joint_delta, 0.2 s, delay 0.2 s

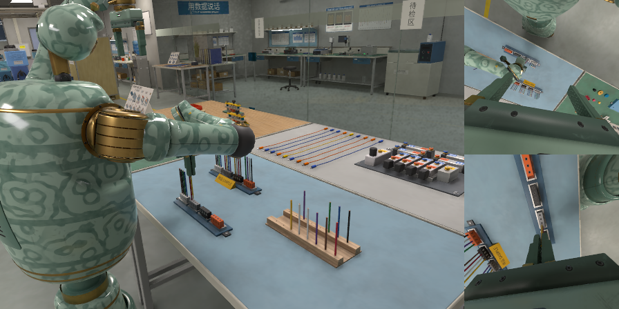R joints 80 15 -81 101 -146 119 146, 422 -15 955, 1 0 -100, -97 23 -1, 4. L joints 152 25 -93 89 -93 141 -163, 333 103 1369, 0 0 -100, 0 100 0, 110. Torso joints 340. Base. Camera -286 -863 1405, 69 63 -34, 66 -75 -6

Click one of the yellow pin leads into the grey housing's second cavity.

R496502498500498496500496 B500500500
